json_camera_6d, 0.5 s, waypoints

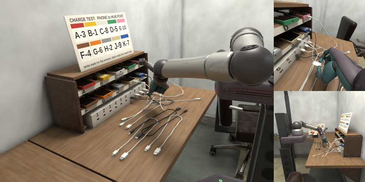R 69 18 1015, -38 74 55, 49 -35 80, 4, tips 17 33 106, 19 59 109, 6 45 62, -10 43 56, -22 42 51. Base. Camera 479, -5 -93 -37
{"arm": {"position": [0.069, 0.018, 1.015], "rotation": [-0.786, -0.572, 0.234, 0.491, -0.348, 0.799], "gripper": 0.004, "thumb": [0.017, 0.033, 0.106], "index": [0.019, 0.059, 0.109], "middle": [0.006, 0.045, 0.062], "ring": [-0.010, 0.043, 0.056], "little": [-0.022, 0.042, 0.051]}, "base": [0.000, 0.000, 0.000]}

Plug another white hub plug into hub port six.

{"arm": {"position": [-0.020, 0.064, 1.073], "rotation": [-0.789, -0.572, 0.225, 0.479, -0.344, 0.807], "gripper": 0.000, "thumb": [0.018, 0.042, 0.101], "index": [0.020, 0.048, 0.102], "middle": [0.007, 0.045, 0.062], "ring": [-0.010, 0.043, 0.056], "little": [-0.022, 0.042, 0.051]}, "base": [0.000, 0.000, 0.000]}
